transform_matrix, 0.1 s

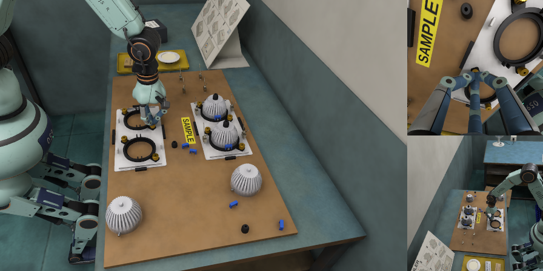R 391 -108 48, -1 0 -100, -100 8 1, 0, tips 0 -7 147, 5 2 146, -5 3 146. Base. Camera 377 -807 637, 19 70 -69, 98 -22 4
matrix: -0.079 -0.997 -0.007 0.391 -0.997 0.079 0.005 -0.108 -0.004 0.007 -1.000 0.048; gripper: 0.000; thumb: 0.000 -0.007 0.147; index: 0.005 0.002 0.146; middle: -0.005 0.003 0.146
base: 0.000 0.000 0.000

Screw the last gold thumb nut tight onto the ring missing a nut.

matrix: -0.085 -0.996 -0.009 0.391 -0.996 0.085 0.004 -0.109 -0.003 0.010 -1.000 0.043; gripper: 0.016; thumb: 0.000 0.010 0.137; index: -0.016 -0.009 0.132; middle: 0.017 -0.010 0.131
